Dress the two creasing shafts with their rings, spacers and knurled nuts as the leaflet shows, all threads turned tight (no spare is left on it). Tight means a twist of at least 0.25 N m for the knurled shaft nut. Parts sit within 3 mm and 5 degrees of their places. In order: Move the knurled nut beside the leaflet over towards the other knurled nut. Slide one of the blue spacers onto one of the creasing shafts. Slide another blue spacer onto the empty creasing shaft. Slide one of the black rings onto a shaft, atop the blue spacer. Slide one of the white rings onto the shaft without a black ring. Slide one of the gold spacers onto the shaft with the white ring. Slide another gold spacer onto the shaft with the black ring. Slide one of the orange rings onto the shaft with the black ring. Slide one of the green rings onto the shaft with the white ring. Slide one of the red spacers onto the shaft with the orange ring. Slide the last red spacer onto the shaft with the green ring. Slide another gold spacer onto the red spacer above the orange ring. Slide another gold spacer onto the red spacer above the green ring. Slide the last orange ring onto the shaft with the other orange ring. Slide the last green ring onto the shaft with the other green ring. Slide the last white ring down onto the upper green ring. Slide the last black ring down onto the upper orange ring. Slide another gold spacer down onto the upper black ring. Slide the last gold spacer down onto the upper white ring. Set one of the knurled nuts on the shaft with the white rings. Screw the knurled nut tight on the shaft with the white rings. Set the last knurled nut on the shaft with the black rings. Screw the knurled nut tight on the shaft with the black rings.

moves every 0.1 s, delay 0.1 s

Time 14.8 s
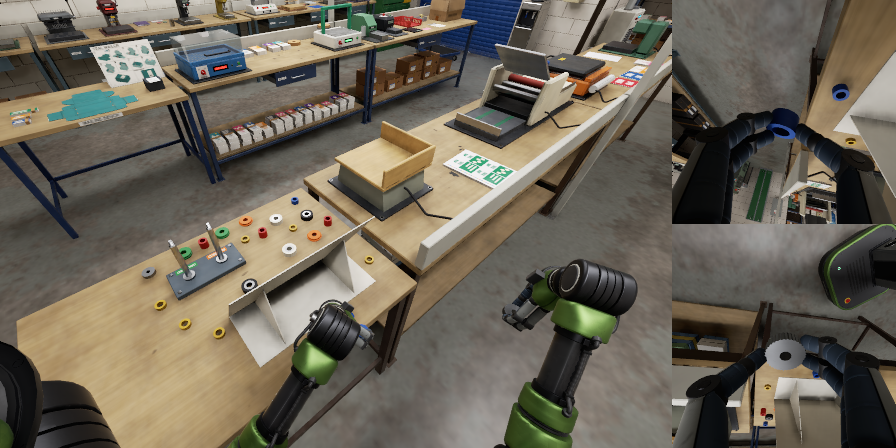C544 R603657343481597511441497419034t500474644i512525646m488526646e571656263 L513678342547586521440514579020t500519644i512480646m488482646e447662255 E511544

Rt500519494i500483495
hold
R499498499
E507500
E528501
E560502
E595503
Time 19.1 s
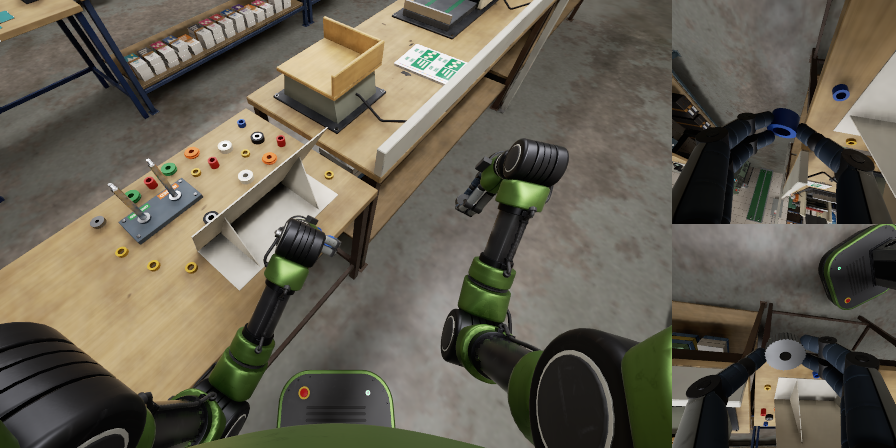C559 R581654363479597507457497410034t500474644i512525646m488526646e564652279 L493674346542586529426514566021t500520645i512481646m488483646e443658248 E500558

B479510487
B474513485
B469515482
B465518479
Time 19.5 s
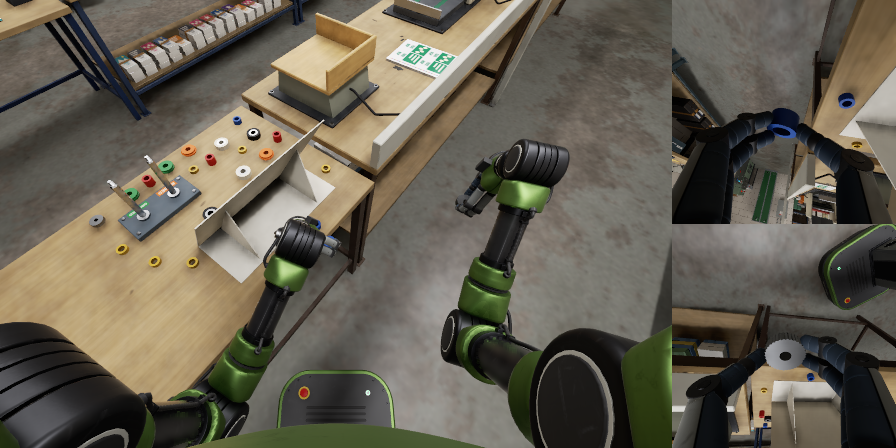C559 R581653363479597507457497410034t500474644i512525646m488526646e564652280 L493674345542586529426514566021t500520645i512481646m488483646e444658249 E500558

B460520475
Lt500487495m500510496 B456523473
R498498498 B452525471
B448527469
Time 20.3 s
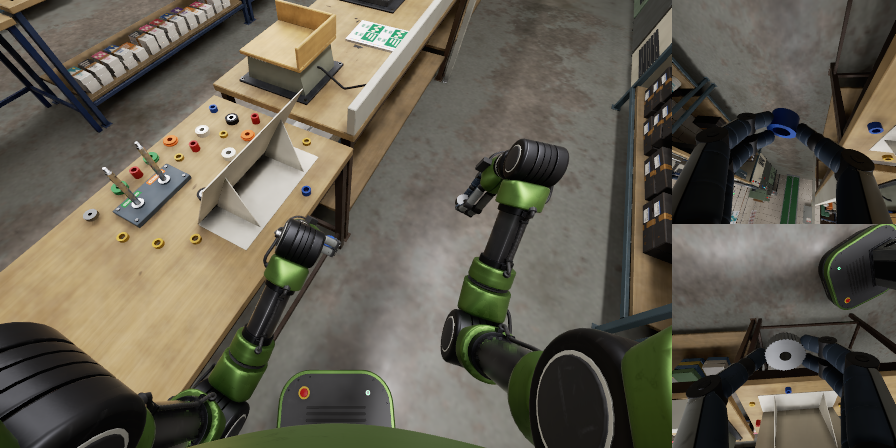C559 R581654363479597507457497410034t500474644i512525646m488526646e564652283 L493674346542586529426514566021t500520644i512481646m488483646e444658251 E500558

B435534460
L498499498 B433535459
B432536458
B432536458
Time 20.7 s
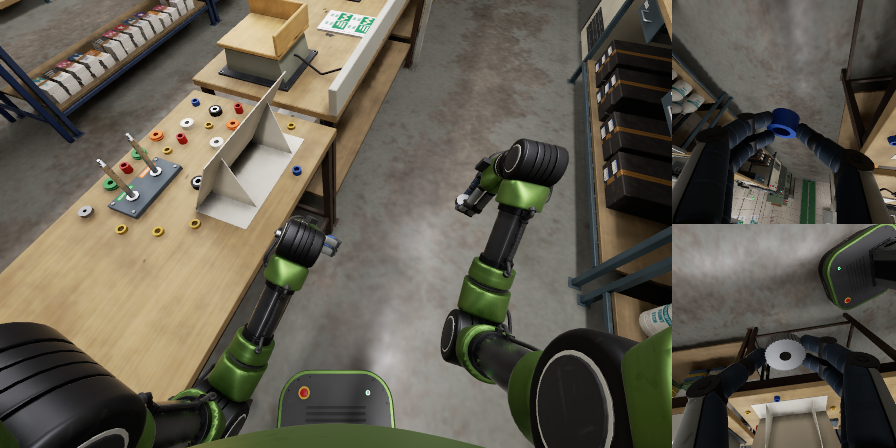C559 R581654363479597507457497410034t500474644i512525646m488526646e565652284 L493674346542586529426514566021t500520644i512481646m488483646e445658251 E500558

B432536458
B431536459
B432536459
B433536459
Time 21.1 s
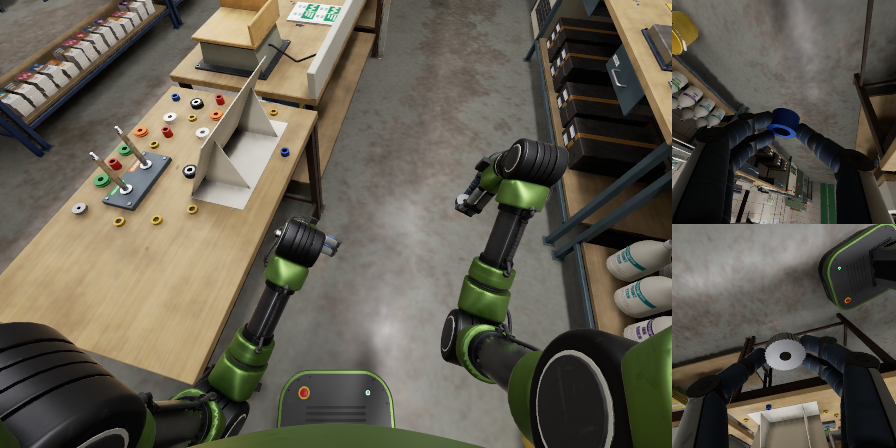C559 R581654364479597507457497410034t500474644i512525646m488526646e565652284 L493674346542586529426514566021t500520644i512481646m488483646e445658251 E500558

B435535460
B436533461
B439532463
Rt500518495i500482494 B441531464
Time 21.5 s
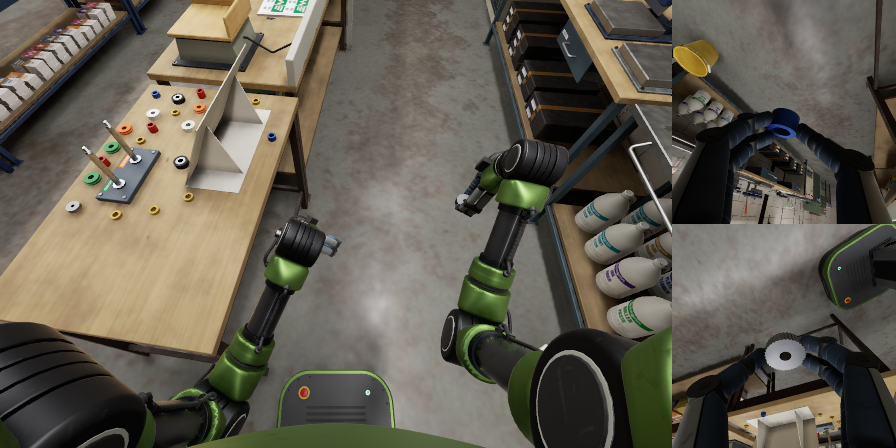C559 R581653364479597507457497410034t500474644i512525646m488526646e565652284 L493674346543586530426514566021t500520644i512481646m488483646e445658252 E500558

B445529466
B448527468
B452525471
B455523473
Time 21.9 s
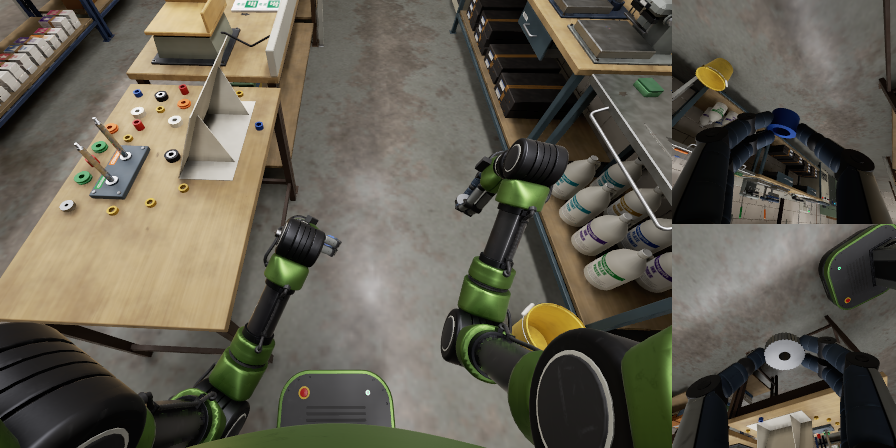C559 R581653364479597507457497410035t500473645i512525646m488525646e565652283 L493674346543586530426514566021t500520644i512481646m488483646e445658251 E500558

B459520475
B464518478
B469515481
B474513484
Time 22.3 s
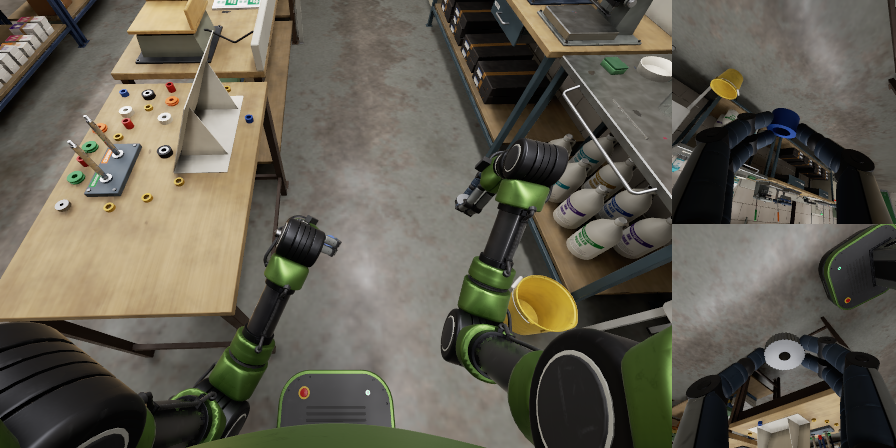C559 R581653364479597507457497410035t500473645i512525646m488525646e565652282 L493674347543586530426514566021t500520644i512481646m488483646e444658251 E500558

B479510487
B485508491
B490505494
hold
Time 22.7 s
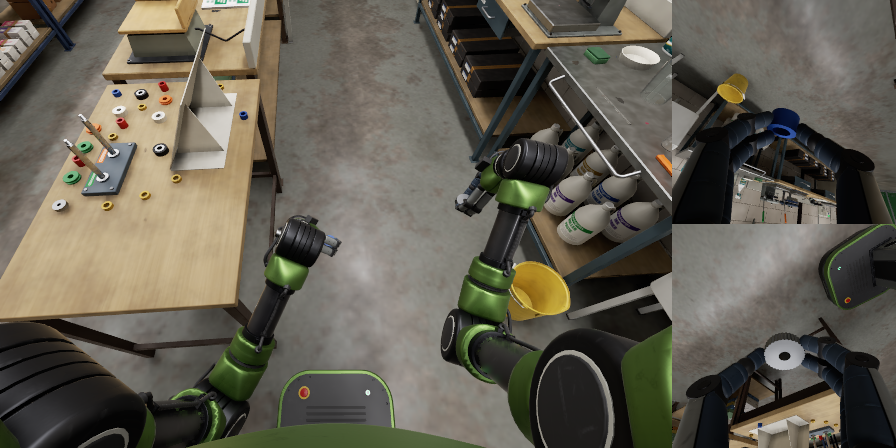C559 R581653364479597507457497410035t500473645i512525646m488525646e565652281 L493674347543585530426514566021t500520644i512481646m488483646e444658250 E500558

hold
hold
B500501500
B499503500
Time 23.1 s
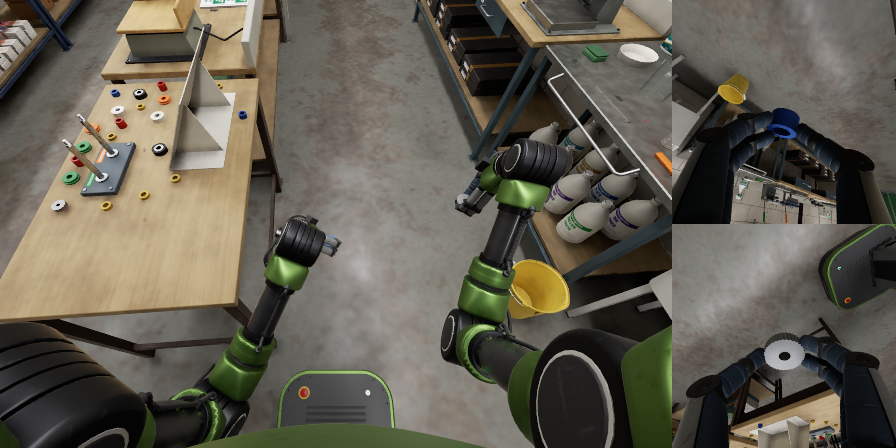C559 R581654364479597507457497410035t500473645i512525646m488525646e564652279 L493674346543586529426514566021t500520644i512481646m488483646e444658248 E500558

B499507500
B499511499
B499515499
B498519499
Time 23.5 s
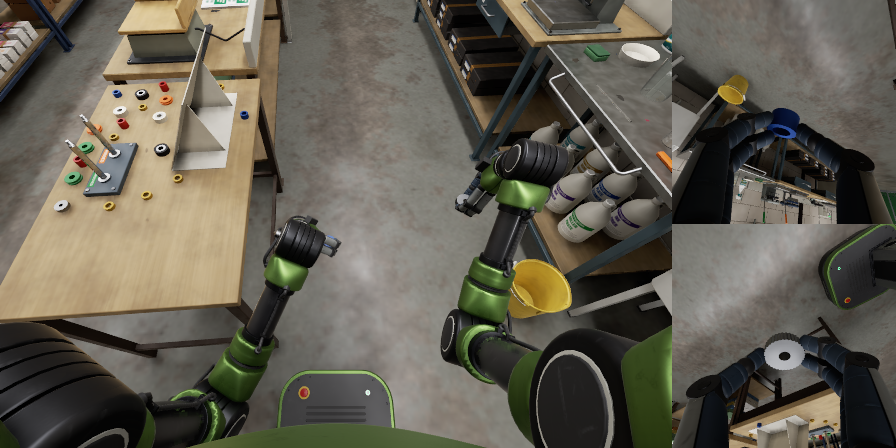C559 R581653364479597507457497410035t500473645i512525646m488525646e564652280 L493674346542586530426514566021t500520644i512481646m488483646e444658249 E500558

B498523500
B497527499
B497531499
B497535499
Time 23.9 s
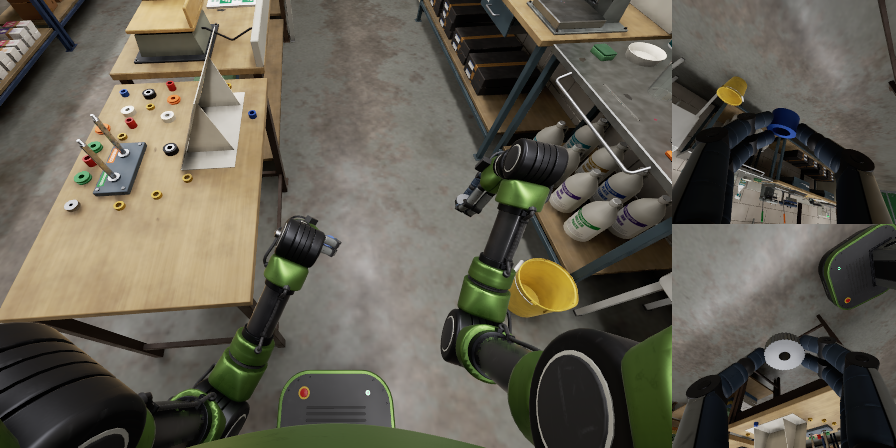C559 R581654363479597507457497410035t500473645i512525646m488525646e565652279 L493674346542586529426514566021t500520644i512481646m488483646e445658248 E500558

B497539499
B496542499
B496546499
B495549499
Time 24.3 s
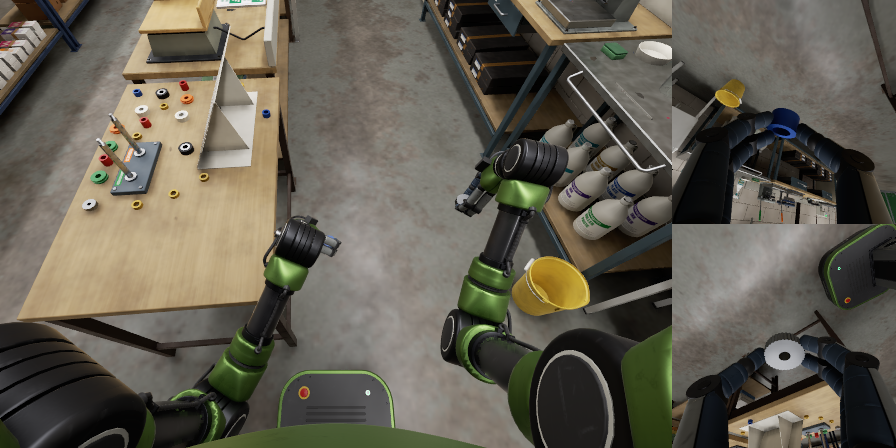C559 R581654363479597507457497410035t500473645i512525646m488525646e566652279 L493674346542586529426514566021t500520644i512481646m488483646e445658248 E500558

B495552498
B495555498
B495558498
B494561498
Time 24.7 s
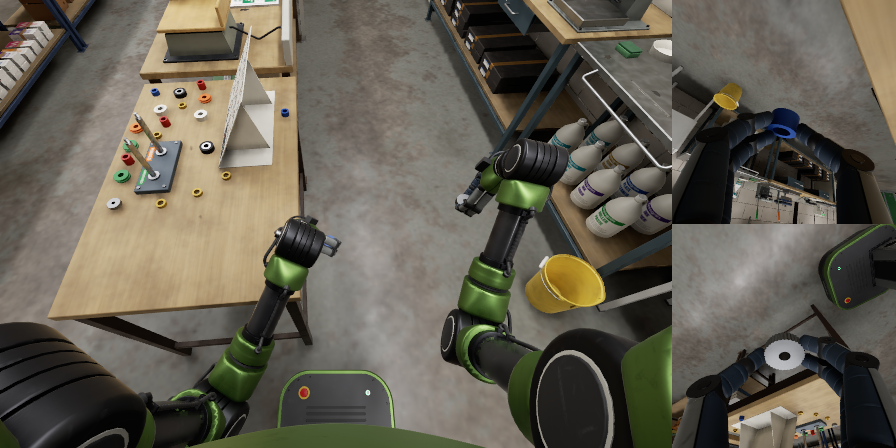C559 R581653364479597507457497410035t500473645i512525646m488525646e567652280 L493674346542586530426514566021t500520644i512481646m488483646e446658249 E500558

B494563498
B494566498
B494568498
B494570498
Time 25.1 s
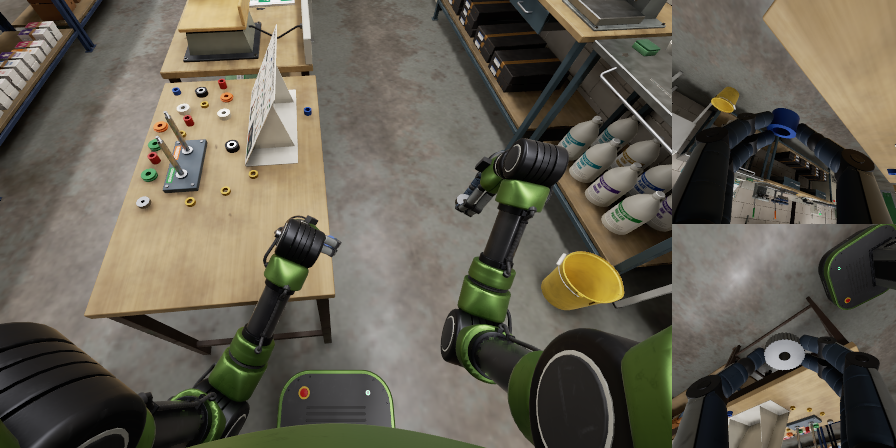C559 R581654364479597507457497410035t500473645i512525646m488525646e567652280 L493674346542586529426514566021t500520644i512481646m488483646e447658249 E500558

B494572498
B493574498
B493576497
B493577497
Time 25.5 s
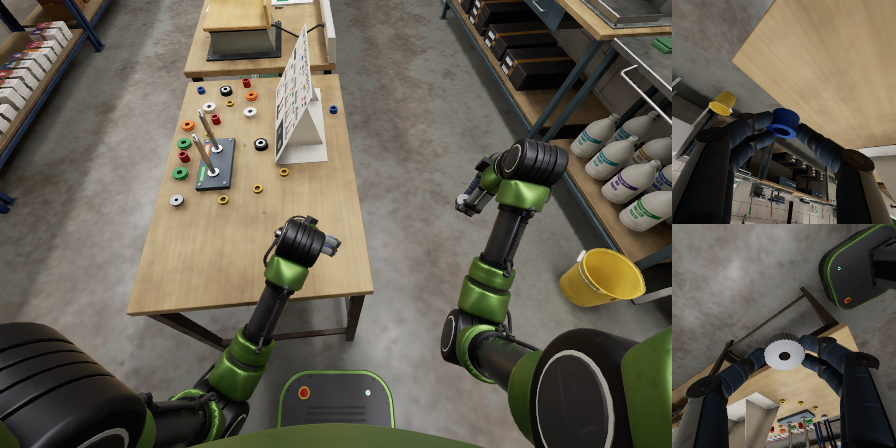C559 R581654363479597507457497410035t500473645i512525646m488525646e568652279 L493674346542586529426514566021t500520644i512481646m488483646e447658249 E500558

B493577498
B493578498
B493579498
B493580497
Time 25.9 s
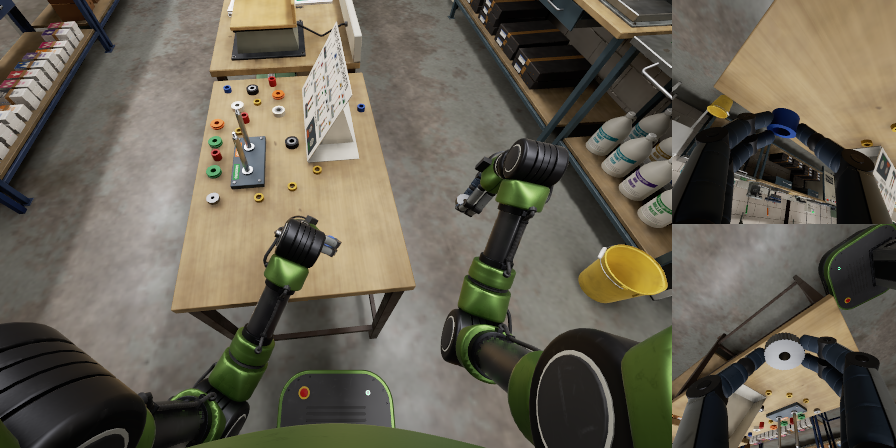C559 R581653364479597507457497410035t500473645i512525646m488525646e568652280 L493674346543586529426514566021t500520644i512481646m488483646e448658249 E500558

Rt500520494i500484495 B492580498
B493580498
B493579498
B493579497
